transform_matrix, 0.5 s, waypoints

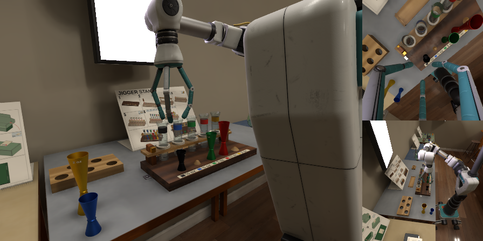R 415 -62 199, -3 -1 -100, -98 -18 3, 60, tips 0 -37 200, 32 18 199, -31 18 199. Base. Camera -12 303 308, 71 -67 -21, -69 -72 -3
matrix: 0.179 -0.984 -0.028 0.415 -0.984 -0.178 -0.009 -0.062 0.004 0.029 -1.000 0.199; gripper: 0.060; thumb: 0.000 -0.037 0.200; index: 0.032 0.018 0.199; middle: -0.031 0.018 0.199
base: 0.000 0.000 0.000

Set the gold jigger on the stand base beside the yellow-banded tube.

matrix: 0.179 -0.984 -0.006 0.447 -0.984 -0.179 -0.002 0.138 0.001 0.006 -1.000 0.193; index: 0.031 0.018 0.199
